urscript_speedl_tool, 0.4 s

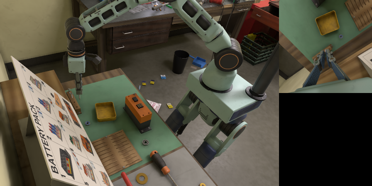R -190 676 743, -1 100 0, 15 0 -99, 8. Base. Camera 795, 7 67 74, 99 -11 0

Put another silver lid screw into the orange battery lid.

speedl(in_tool([0.122, 0.077, -0.027, 0.00, 0.01, -1.88]), a=5)
rq_move(255)
set_base([0.000, 0.000, 0.000])
